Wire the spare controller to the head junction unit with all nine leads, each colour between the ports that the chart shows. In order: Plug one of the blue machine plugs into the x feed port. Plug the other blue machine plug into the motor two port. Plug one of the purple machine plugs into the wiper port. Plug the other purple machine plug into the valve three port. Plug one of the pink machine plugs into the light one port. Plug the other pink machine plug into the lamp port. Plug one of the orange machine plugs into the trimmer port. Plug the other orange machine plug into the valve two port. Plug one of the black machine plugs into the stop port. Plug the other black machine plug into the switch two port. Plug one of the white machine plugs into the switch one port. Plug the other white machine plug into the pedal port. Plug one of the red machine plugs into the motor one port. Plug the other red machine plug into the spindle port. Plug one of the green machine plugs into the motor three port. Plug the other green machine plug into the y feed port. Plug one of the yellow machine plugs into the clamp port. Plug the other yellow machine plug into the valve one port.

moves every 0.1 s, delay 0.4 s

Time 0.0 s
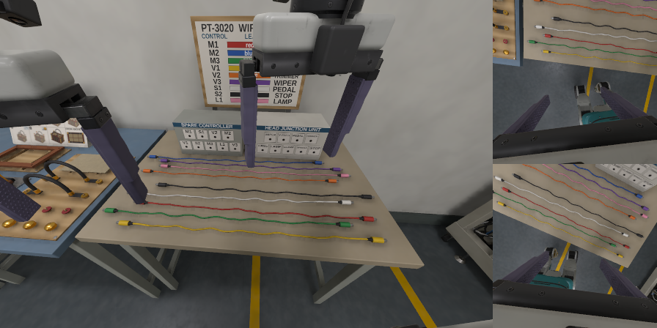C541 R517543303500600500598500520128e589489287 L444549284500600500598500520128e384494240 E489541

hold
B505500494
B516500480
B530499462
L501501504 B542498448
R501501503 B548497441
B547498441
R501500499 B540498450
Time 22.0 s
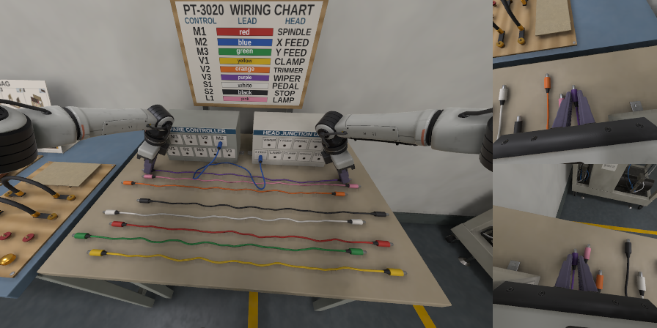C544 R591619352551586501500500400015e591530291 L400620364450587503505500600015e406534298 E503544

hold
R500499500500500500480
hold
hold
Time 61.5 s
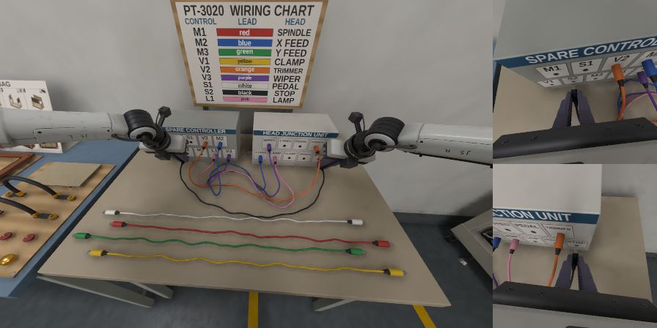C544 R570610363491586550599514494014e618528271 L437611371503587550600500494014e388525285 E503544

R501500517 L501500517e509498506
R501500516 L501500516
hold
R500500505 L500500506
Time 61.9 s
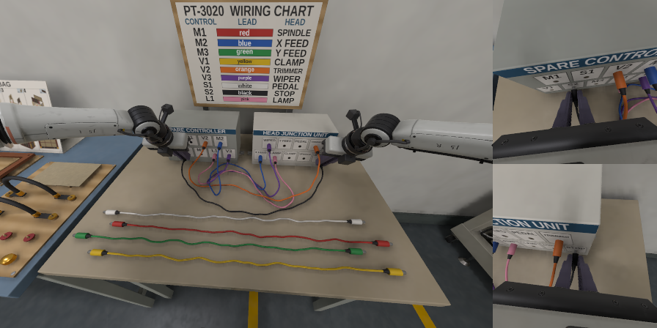C544 R570611367491586550599514494014e616528274 L437611375503587549600500494014e391526288 E503544

R500500499 L499500499
R500500498 L499500498
hold
hold
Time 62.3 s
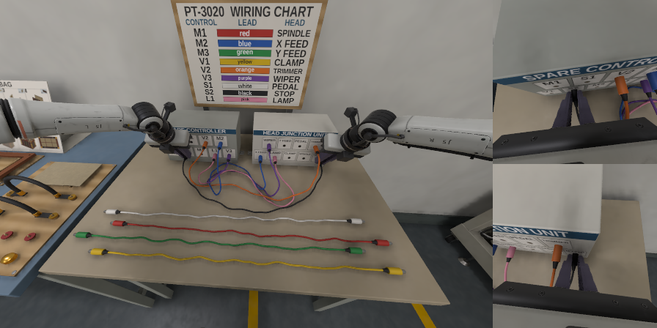C544 R570610369491587548599513494014e614529276 L438611377503588548600500494014e393525290 E503544

R500499499500500500510 L500500499500500500510
R500499499500500500508 L500500499500500500508
hold
hold
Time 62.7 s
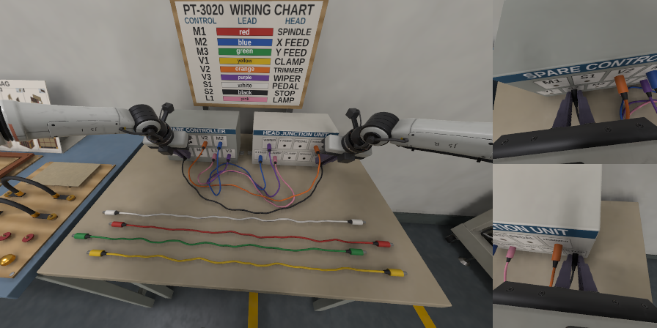C544 R570610367491586550599514494014e615528274 L437610376503587550600500494014e391525287 E503544

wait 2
R500499499 L500499499
R499493493 L499492493
R499485486500501500500e507490490 L498485486500499500500
R500481479500505500500e508488488 L498483479500494500500
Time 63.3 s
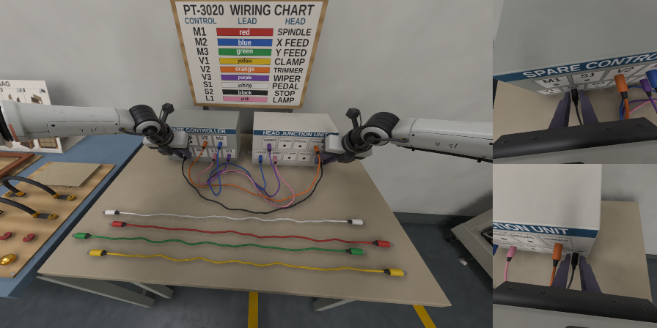C544 R570610367491586550599514494022e615528274 L437611376503587550600500494022e391525287 E503544

R501481476499510500500e507487488 L496487475500489500500
R507478482499515499500 L490493475500485500500
R512473490498518498500 L485498475500482500500
R515470495498519499500 L482501476500481500500
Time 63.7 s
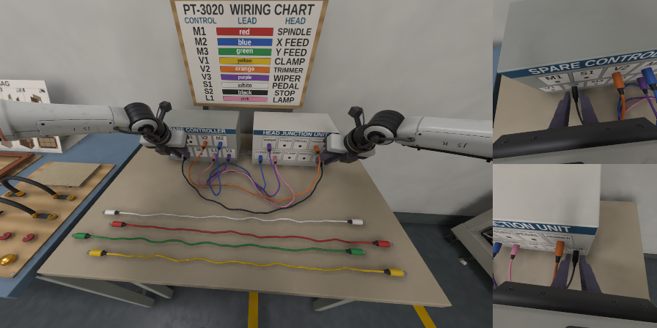C544 R570607364492586551599514493022e617526271 L437607372503587550600500495022e389523285 E503544

R516470496498519499500 L481501477499481500500
R517472494498519499500 L480502477499480500500
R515475490498518498504 L479502477499480500504
R513487481498519498500 L479502477500481500500
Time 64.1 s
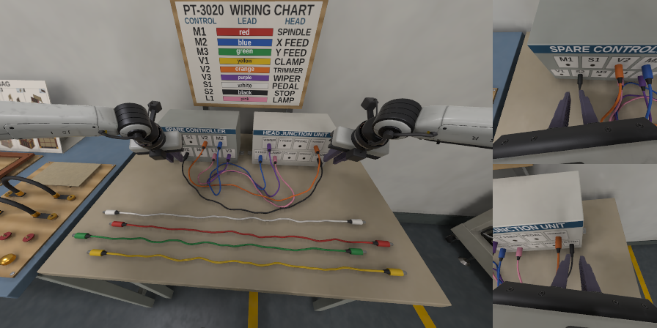C544 R573597357503586550595512473022e619520268 L433604361492586550599500516022e385520281 E503544

R510500472499519499500 L479502477500481501500
R506511470499519499500e498496500 L479502478499481501500e494507496
R503517471498519498500 L480501478499481500500
R499520472498518498500 L479502478500480500500
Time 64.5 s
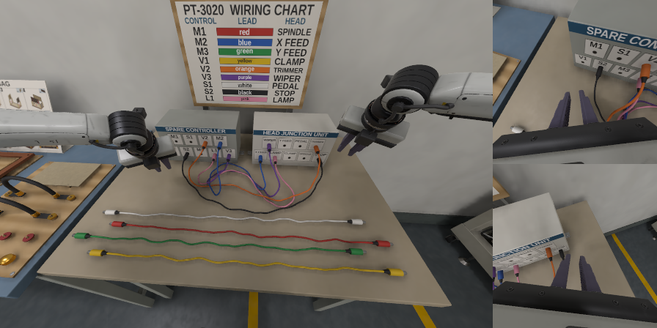C544 R580584353518587545584510447022e617515267 L424604351478587545590499544022e382521278 E503544

R498522473498518499500 L479502477500480500500
R499523473498519499500 L480502477499481500500
R498522473498519499500 L479503478499481500500
R498522474498519499500 L479504478500481500500
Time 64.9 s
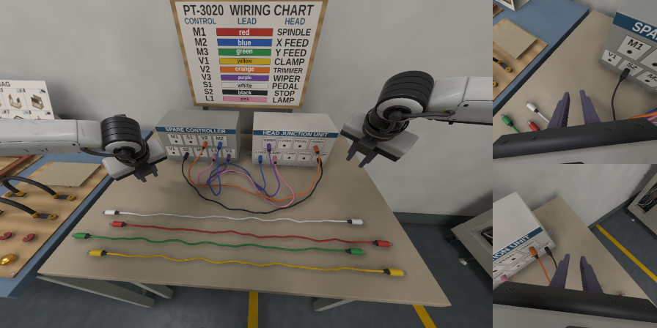C544 R583588341532588536565507425026e616513267 L415605341466587537573500568026e379523275 E503544

R498522474498519499500 L479504477500481500500
R499522473498519499500 L479506478499481501500
R499521474499518499500e492507510 L480508479499481501500
R498519477499516499500 L483509483500483500500
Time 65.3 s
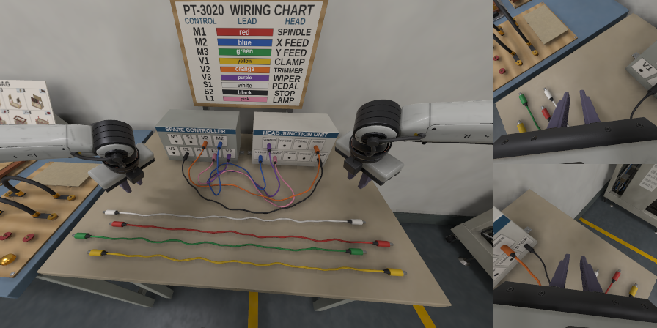C544 R582597329542588524542504409026e613515272 L406606331457587525550499587026e377524272 E503544

R498516480499514499500 L486510487500486500500
R499512485499510499500 L490509491500489500500
R500509490499507500500 L494508495500493500500
R500505494499504500500 L497505497500496500500
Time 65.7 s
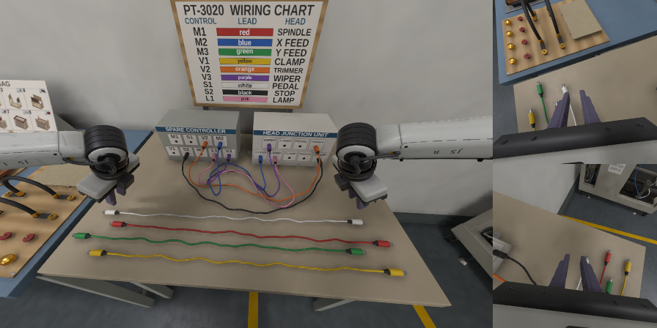C544 R582607318548587509515502401026e609519277 L397608322451587512523500597026e374527269 E503544

R499502497500502500500 L499503499500498500500
R499501499500501500500
hold
L500500500
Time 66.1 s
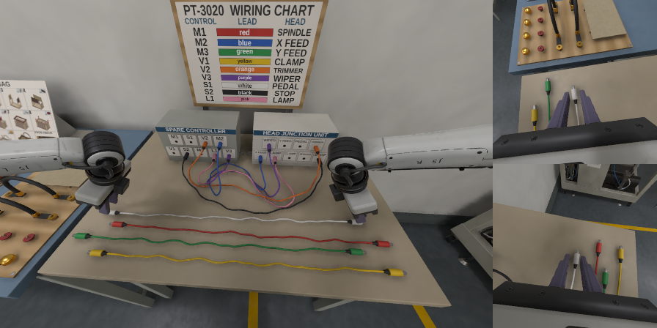C544 R581613311550586500498501400026e608522279 L392612317450587503506500600026e373529268 E503544

hold
R501501500 L499501500
R502506500 L498506500
R504511500 L497511500500499500500
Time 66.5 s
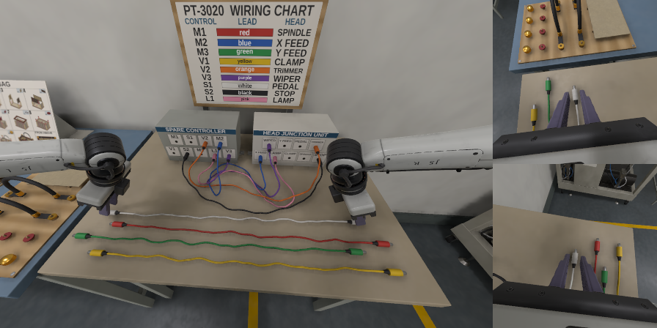C544 R581613310550586498496500400026e607522280 L392613317450587503504500600026e373529268 E503544

R505514500 L497514500
R504514500500500500474 L497514500500500500474
R502510499 L498509500
R500504500 L499504501500500500500
hold
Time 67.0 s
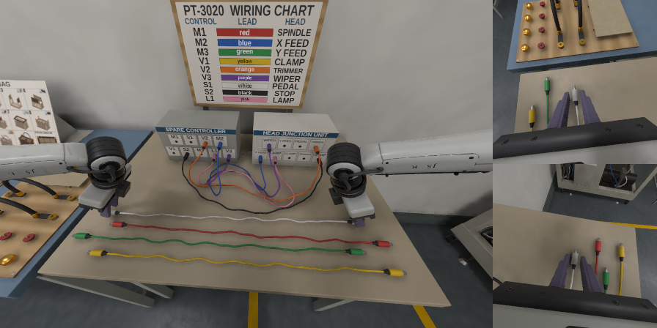C544 R582616310550586498496500400026e608524280 L391617317450587502504500600026e373530268 E503544

hold
R500500500
hold
hold
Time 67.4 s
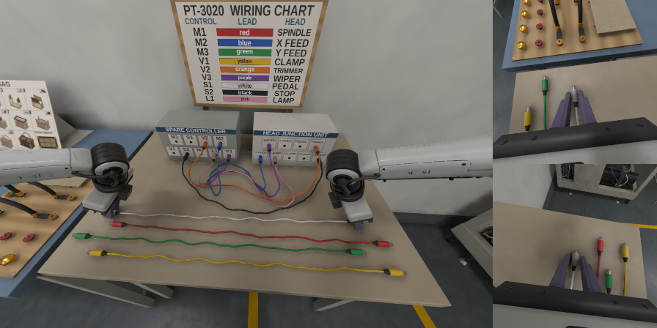C544 R583620310550586498496500400020e608526280 L390620317450587502504500600015e373531269 E503544

hold
R500494506500499500500 L501494506500502500500
R501488513500496500500 L501488513500504500500
R501483518500491500500 L502483519500509500500
R501481521500486500500 L502480523500514500500
R501480523500483500500 L503479527500517500500
R500479524500482500500 L504479529500519501500
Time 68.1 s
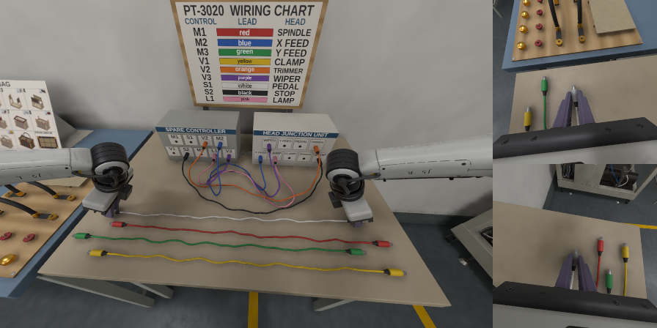C544 R583619311550586499497500400014e608525280 L391619318450587503505500600014e374531269 E503544

R499478525500482500500 L506481530500519501500
R499478526501482500500e501487494 L508482531501519500500
R498479526501481500500 L510484532501519500500
R497479525500481500500 L511487533500519500500
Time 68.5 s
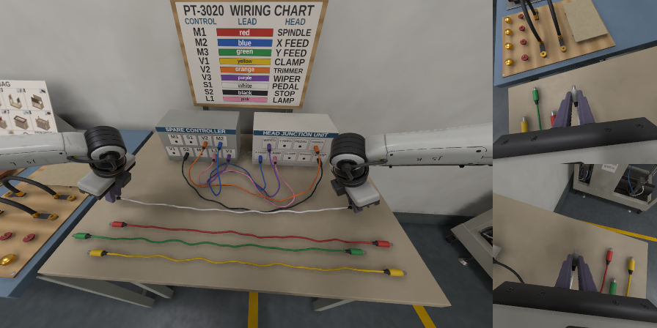C544 R583611320549587508516500401014e609521279 L392611328452587512524500597014e374528269 E503544

R496479526500481500500 L513489533500519500500
R494480526500481500500 L516491532501520500500e506495507
R492480526501482499500 L520492528501520500500e507493507
R490482525501482500500 L524492525500519500500
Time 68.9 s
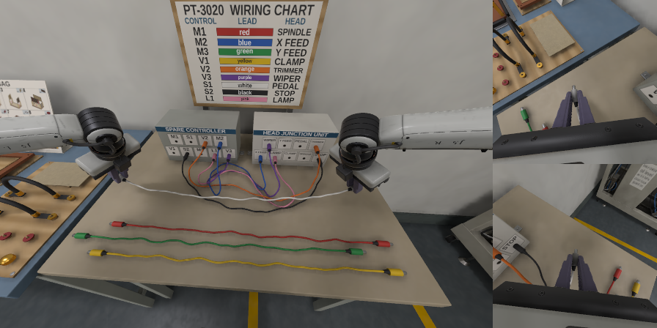C544 R583603329546587520539500408014e610516276 L394604340456587524547500588014e375526271 E503544

R485485525500481500500 L529492520500519500500
R480488523500481500500 L533492516500519499500
R475492519500481500500 L533493511500519499500
R472496515501481500500 L534493507500519500500
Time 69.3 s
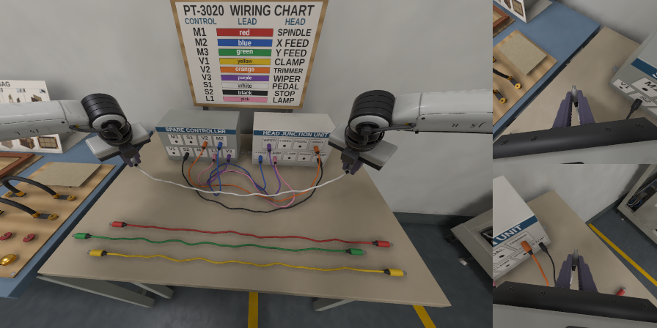C544 R580593342538587533566500425014e611513274 L402599355466586537574500568014e378523274 E503544

R469501511501481500500 L536493503500520500500
R468504508500481500500e493499506 L537494502500520499500
R468507508500482500500 L537495502500519499500
R470509508500482500500 L536497503500518500500
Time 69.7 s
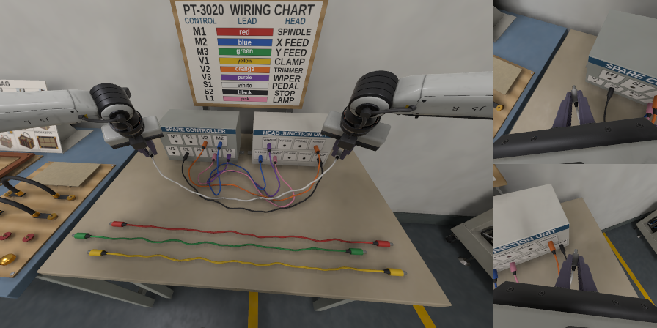C544 R572587352527587542585500447014e609512275 L415595363478587545590500544014e381522277 E503544

R475511508500483501500 L531500505500517500500
R481510509500487501500 L526502506500514500500
R487510509500492500500 L518506507500509499500
R492510508500496500500 L511508508
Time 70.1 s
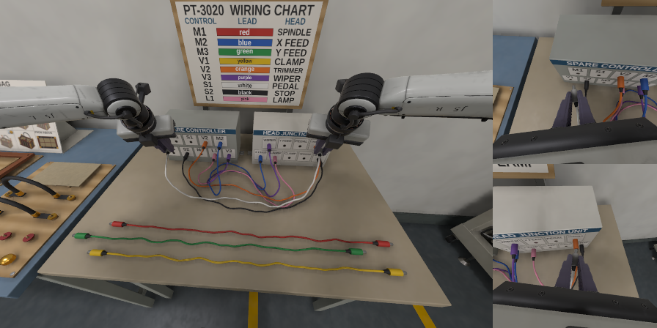C544 R558588356514586548596499473014e606512278 L431593364492587549599500516014e384521279 E503544

R496508506 L505507506500501500500
R499505504 L502504503e504498503
hold
hold
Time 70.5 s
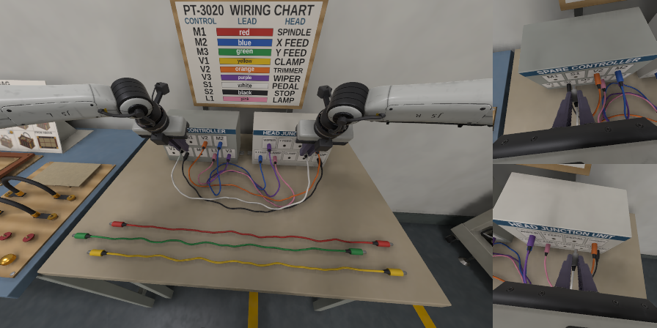C544 R549593360504587550600500493014e603516281 L443593366502587550600500495014e387522283 E503544

L500500500
hold
R501500501 L500500501
R501500505 L500500505
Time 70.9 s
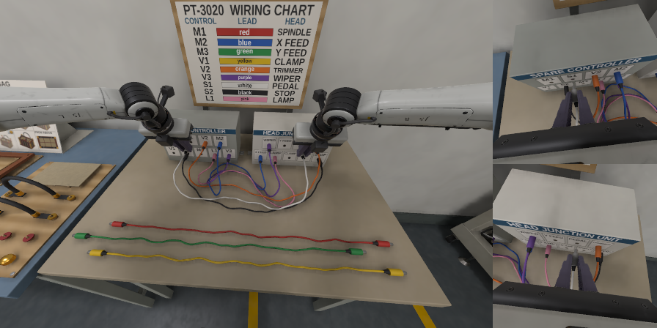C544 R548596362503587550600500494014e602517282 L444596368503587550600500494014e389522285 E503544

R501500509 L501500510
R500500510 L501500510
R500500509 L501500509
R501499510 L500499510
R501500512 L501500512
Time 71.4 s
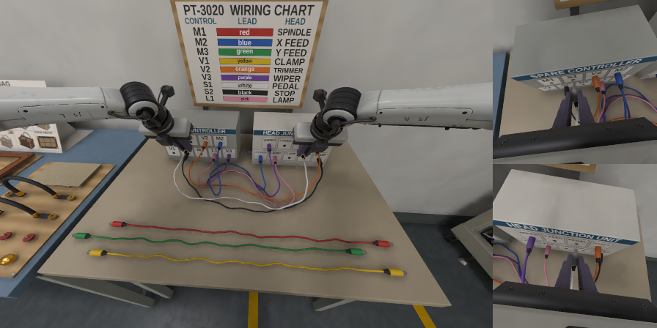C544 R548596363503587550600500494014e602517283 L444596369503587550600500494014e389522285 E503544

R501500515 L501500514
R501500517 L501500516
R501500516 L501500516502500499500
hold
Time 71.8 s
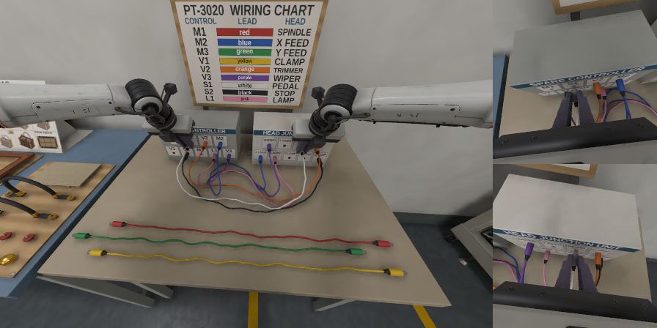C544 R549596367503587549600500494014e600518284 L445596373503587549600500494014e392522287 E503544

R501500506 L500500505
R500500499 L500500499
R500500498 L500500498
hold
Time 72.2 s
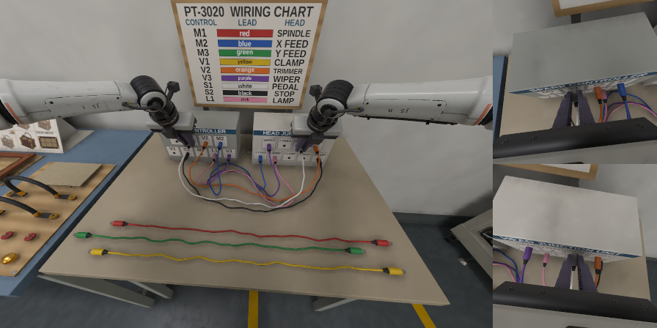C544 R549596370503588547600500494014e598519287 L445596377503588547600500494014e394523290 E503544

hold
hold
hold
R500500499500500500510 L500500498500500500510
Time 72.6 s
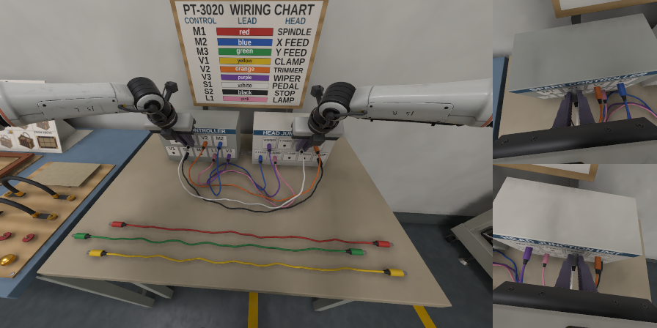C544 R549596369503587550600500494014e599519285 L445596375503587550600500494014e392523288 E503544

R500500499500500500508 L500500498500500500508
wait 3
L499499500
R500496496 L499496497
R499488489 L499489490
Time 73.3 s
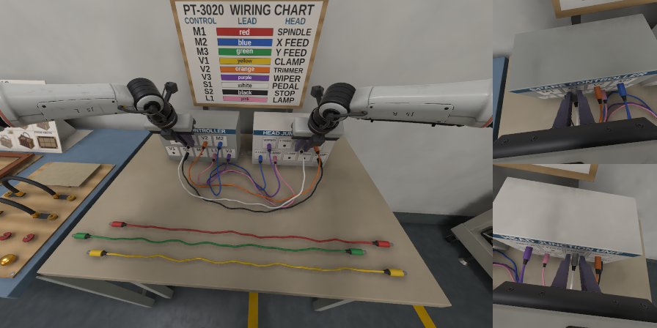C544 R549596369503587550600500494024e599519285 L445596375503587550600500494014e392523288 E503544

R500485481501503500500 L498485481500497500500
R501489473501508500500e505487492 L496488474500492500500
R506497470501513499500e502487494 L493495471500487500500
R512503469501517498500 L487501471500483500500
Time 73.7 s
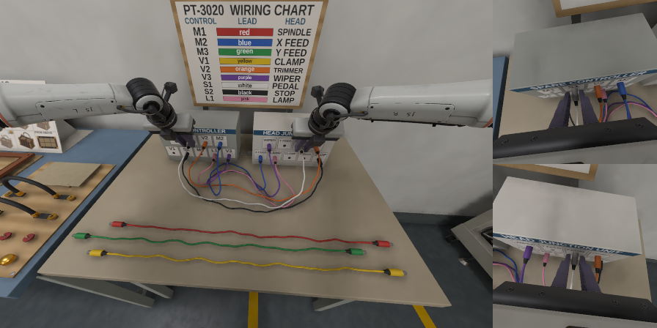C544 R549595368503587550600500494022e600518284 L444595374503587550600500494022e392522287 E503544

R516506469501519498500 L482504471499481500500
R519508469501519498500 L480504471499481500500
R520508470501519498500 L480504472500481500500e494496492
R520508470501520498500 L480505472500481501500
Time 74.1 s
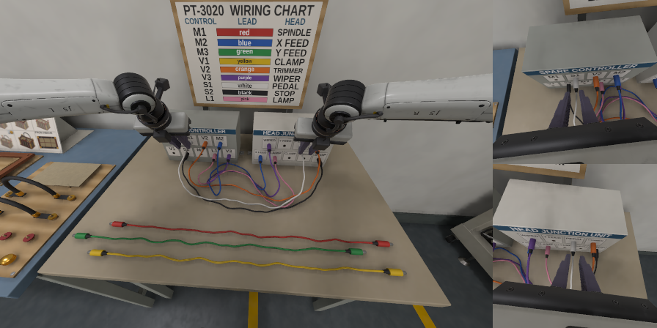C544 R550591357509586551599500483022e602513281 L443590364498586550600500505022e387520283 E503544

R520508470501520498504 L479504472499481501504
R519508471501519498500 L479504472499481500500
R520508470501519498500 L479504472499481500500
R520508470501519498500e501500500 L479504473499481500500
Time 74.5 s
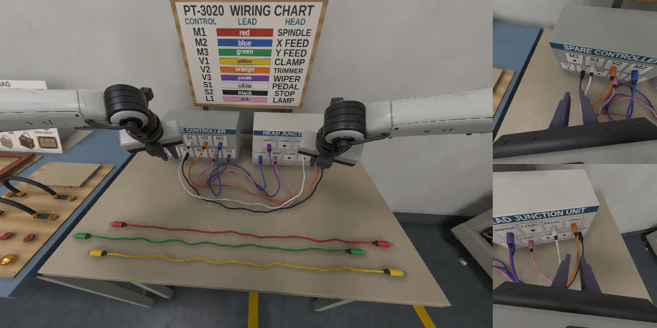C544 R558594344526584548590498456022e604512279 L435592351484586548594499533022e384519279 E503544

R520508470500519499500 L479504473500481500500
R519507470501519498500 L480505472500481500500
R520508470501520498500 L480506472499481500500
R520508470501520498500 L480508473499481501500
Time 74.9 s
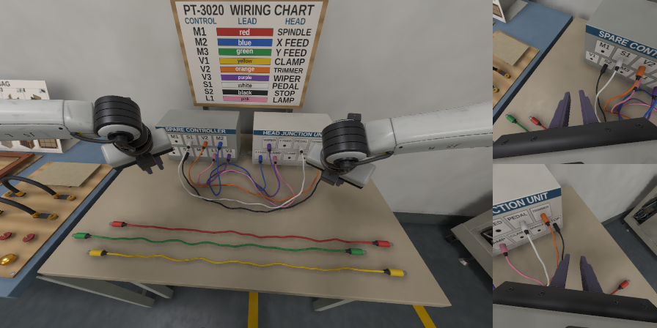C544 R566597331541582540573497431026e604513279 L425594339471587541581500559022e381519276 E503544

R520508471501519498500 L480510473499481501500
R520509471501519498500 L481513473500481500500e495504494
R520510471501519498500 L483517474500481500500
R520512471501519498500 L485520477500481500500
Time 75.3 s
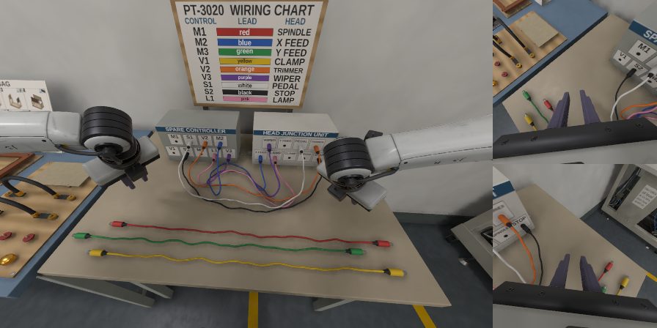C544 R575600318553580528550497413026e605514279 L416596327461587531561499579026e378521272 E503544

R518513474501518498500 L487522481499482500500
R515514479501516499500 L490521485499485500500
R512512485501512499500e503506498 L494518489500488500500
R508511490500509499500 L497513493500491500500
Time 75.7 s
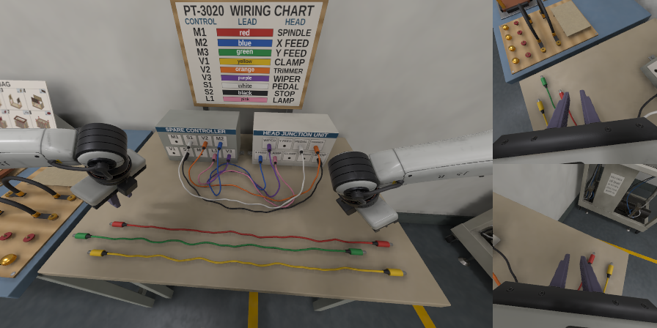C544 R584605305561578513523498403026e608518278 L408602315453587518535499594026e375523270 E503544

R504508495500506499500 L498509496500495500500
R502505498500503500500 L499505498500497500500
R501502499 L500503499
L500501500
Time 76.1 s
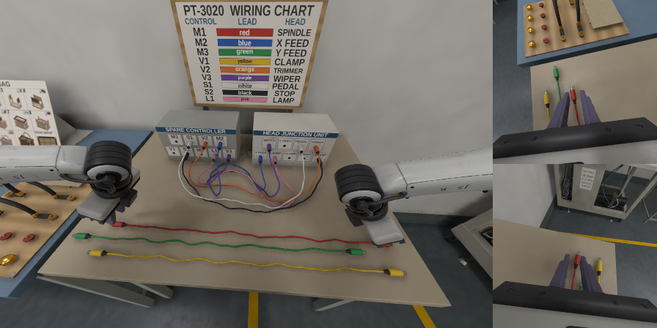C544 R591610295564577499499500400026e611522277 L404610308451587506512500599026e375527270 E503544

R500500500500500500500
hold
hold
R502506500 L499505500
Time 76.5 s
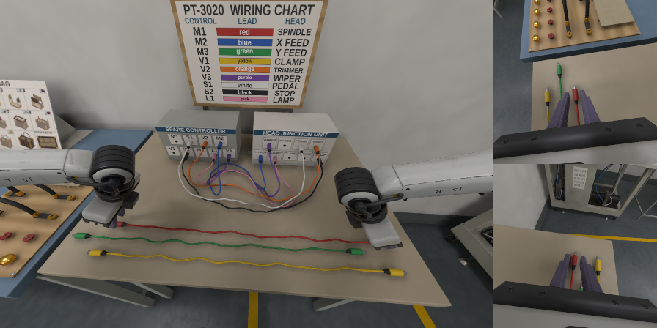C544 R592612294564577496493500400026e611523277 L403613307450587503507500600026e375528271 E503544

R504512500 L497511500
R505515500500501500500 L496515501
R504514500500501500474 L496514500500500500474
R502509500 L498509500
R500504500 L499504500
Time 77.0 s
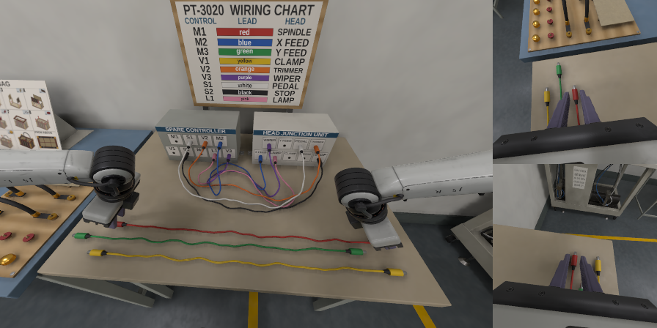C544 R593613294564577496493500400026e611524277 L403614307450587504507500600026e375529271 E503544

L500502500
hold
hold
hold
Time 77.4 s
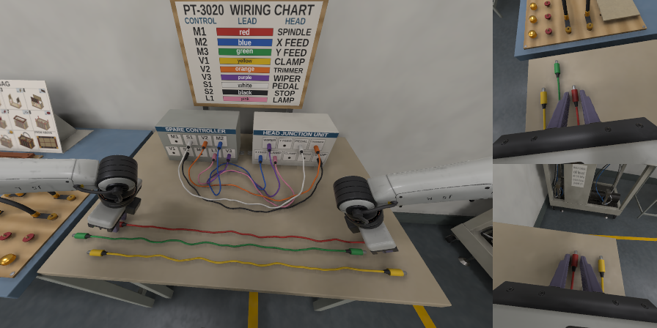C544 R594619294564576495492500400026e611527278 L402619307450587503507500600026e375531271 E503544

R500500500
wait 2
R498491503500498500500 L499493502500502500500
R497480508500496500500 L497485506500504500500e498491495
R495471514501491500500 L498480511500509500500
R495467520501486500500 L502480514500514500500
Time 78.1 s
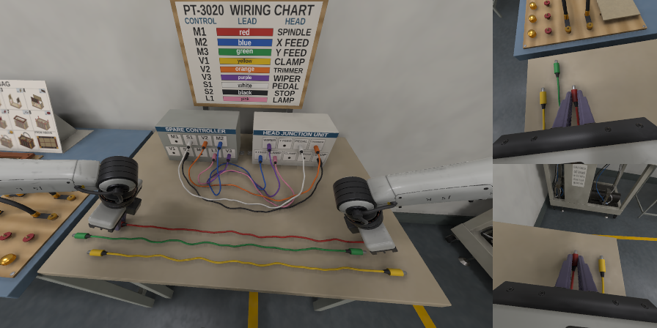C544 R594619294564577495492500400014e611527278 L402620307450587504507500600014e375531271 E503544

R495466528500483500500 L505482518500517501500
R494467534500482500500e500479493 L508484522500518501500
R495470539501481501500e501480491 L510485525500518500500
R495473542501480501500 L511487525500519500500
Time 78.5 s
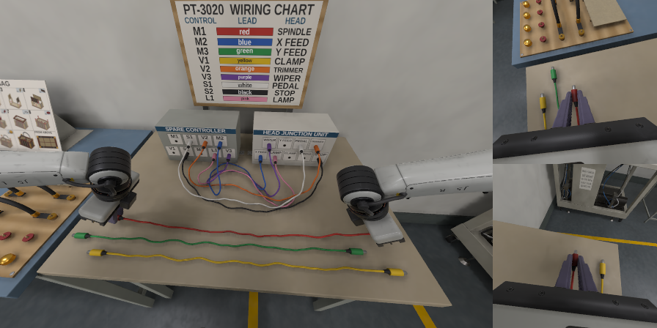C544 R592610298564577502503501400014e612522276 L401613311451587509517500599014e374528269 E503544

R496475543501481500500 L513489525500519500500
R496476544501481500500 L513490525500519500500
R496477544501481501500 L513490525500519500500
R495478544502480501500 L514490525501519500500
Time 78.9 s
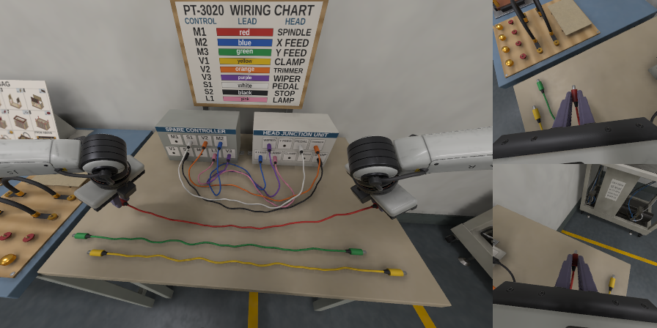C544 R590596314560578520530501405014e612514272 L405606320455586522543500590014e374525269 E503544

R490480544502480500500 L515491525501519499500
R483483543501481500500e496494502 L514492525500518499500
R474488539501481501500e491495507 L513492525500518500500
R466494533501480501500e490499510 L514491525500519500500
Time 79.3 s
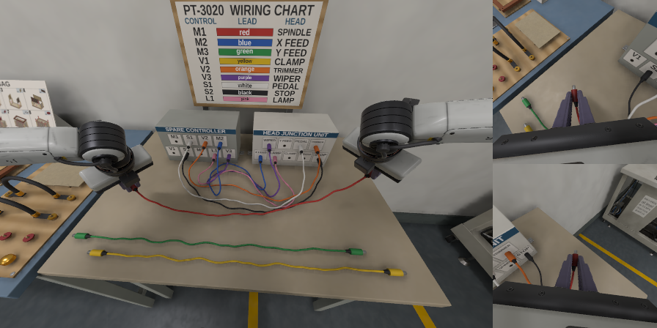C544 R588587331552578535553502415014e614510269 L410602330461586532564501576014e375524269 E503544

R460502525501480501500e489501512 L514491524500519500500
R456509518502481501500 L514492525501519500500
R457519513501481501500 L514492525501519500500
R461527510501480501500 L514493525500519500500
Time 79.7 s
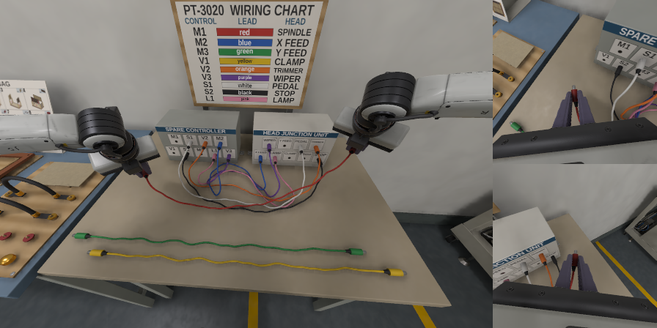C544 R579579351537578551578504437014e612508270 L417598342473587542585500552014e376522270 E503544

R471537507501480501500 L513494526500519500500
R482544504501481501500 L513496526500518500500
R493543501501483501500 L512498523501516500500
R500537499500486501500 L509499520501514500500e505500506
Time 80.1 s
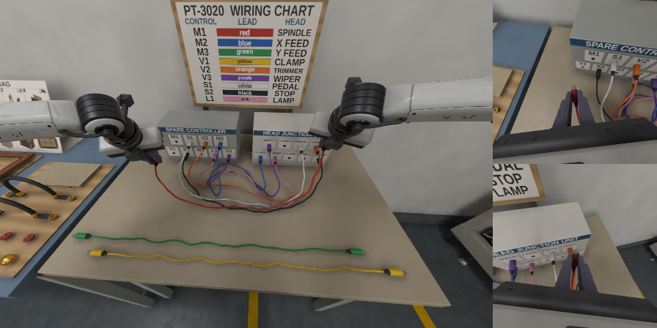C544 R561585359520577560592505462014e607510276 L423595353487586548597500526014e377522271 E503544

R502528498500491501500 L506503516500509500500e506499507
R503520499 L504506513500504499500e507500508
R502513499500499500500 L502506508
R501507499 L501503504
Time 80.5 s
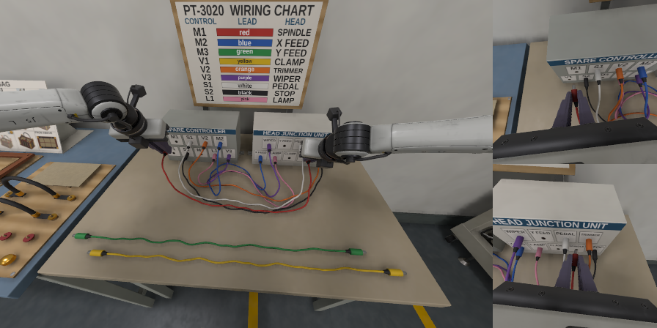C544 R554602360503576564599506488014e609519278 L428593364499586550600501500014e379522274 E503544

R501502500 L500501501
hold
hold
hold
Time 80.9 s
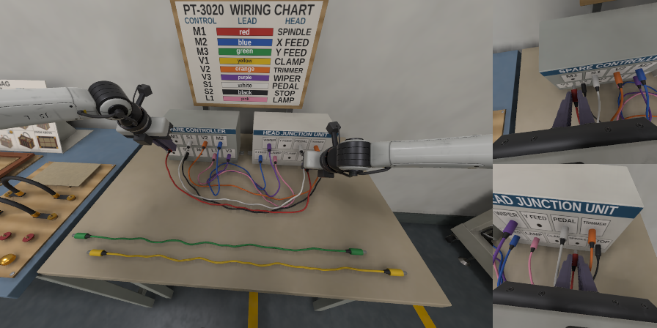C544 R555610360498576565600507494014e611525277 L430595369503587550600500494014e382521277 E503544

R501500508e496496503 L500500505
R501500516 L501500511
R501499516 L502501511
R501500510 L501500508
R501499510 L500499509
